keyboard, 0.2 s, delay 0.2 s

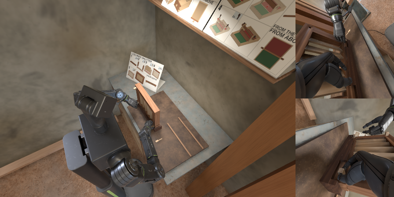R -27 1201 656, 58 76 29, -41 -3 91, 6, tips 13 25 105, 13 50 105, 5 37 56, -8 35 50, -18 34 45. L -180 1139 817, 17 94 29, -82 -3 58, 13, tips 12 -21 105, 13 -58 106, 6 -36 62, -8 -34 56, -18 -32 50. Base. Camera 1278, -4 78 62, 100 5 0

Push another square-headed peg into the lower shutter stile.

R> z7 thumb 0 -2 0 index -1 5 0 middle 0 0 2 ring 0 0 1 little 0 0 1
